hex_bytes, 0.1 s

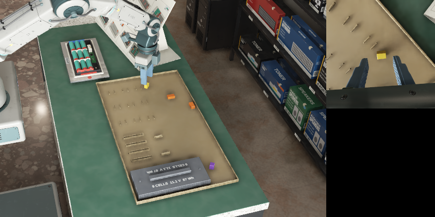R -20 1053 1395, 1 100 1, 38 -1 93, 43. Base. Camera 1105, 2 65 76, 100 -4 0

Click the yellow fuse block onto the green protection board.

7FD80A84B7FF8017BCAEF800800800
